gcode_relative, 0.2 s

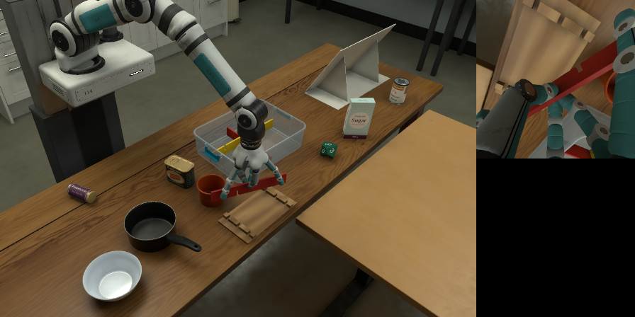R 683 156 128, 0 0 -100, -90 44 0, 3, tips 0 -9 146, 94 -31 143, 6 7 147, -6 8 147, -92 -30 144. Base. Camera 1314 -550 1011, -53 55 -64, 71 70 1

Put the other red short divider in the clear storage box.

G91 G1 X-12.5 Y-7.7 Z10.0 A-0.1 B0.2 C-12.1 S0.0
M100 (index) -1.1 0.3 0.5
M100 (middle) -0.8 -0.9 -0.7
M100 (little) 1.0 0.3 0.5
